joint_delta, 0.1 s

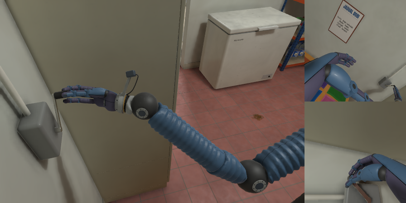R joints 60 -6 27 79 -20 -36 113, 1040 -465 1297, 92 14 37, 29 -86 -41, 20, tips 14 23 145, 24 55 141, 6 62 142, -10 54 137. L joints 70 46 -24 134 -132 84 -53, 604 174 1437, 54 -82 -18, -83 -55 3, 116, tips 15 27 139, 23 -111 142, 6 -111 142, -11 -111 137. Torso joints 383. Camera 905 24 1662, -18 -71 -68, -96 26 -2

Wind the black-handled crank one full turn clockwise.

R495512499491499400749485t504548491i496480490m500485493 L501499499498500500499500
